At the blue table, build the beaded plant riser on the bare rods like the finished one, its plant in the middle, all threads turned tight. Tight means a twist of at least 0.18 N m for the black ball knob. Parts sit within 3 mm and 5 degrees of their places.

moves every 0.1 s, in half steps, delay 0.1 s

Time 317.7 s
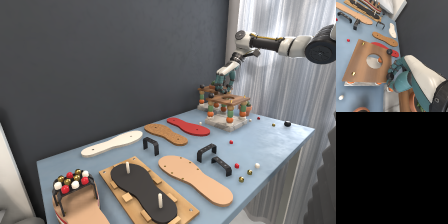C520 R570550462500600500403501474018t514531623i524564625m506565625r490541563l479539557e633503401

R500496497500590500500i498486496m499487495r500500497l500500498
R500496497501592502500t505525491i497485495m499486494l500500498
R499496498501592502500t504522492i497486495m499488495r500501497l500501498
R499498498500598500500t504517495i498490497m500492497l500501498
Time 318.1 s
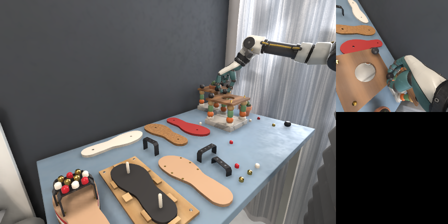C520 R569550462500600500410500543017t514532623i524563625m506563624r490540560l479540554e644509393

R499498498500602500500t503516495i498491497m500493497r500501497l500501498
R499498498500610500500t503513496i498492498m500494498r500501498l500501498
R500498497499618498500t502512497i498493498m500495498
R502498499499622498500t502511497i499492498r500501499
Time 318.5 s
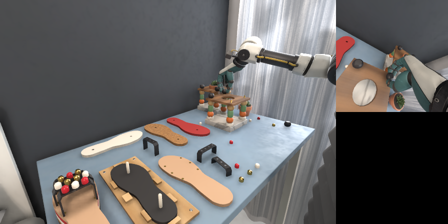C520 R569550462499600500451500587017t515531624i524564625m505563624r490541557l478541552e635519383

R500498500500622497500m501496498
R500498497500620497500t501511497m501496499
R500498497500620497500i498493498m500497499r499501500
R502498499499614498500
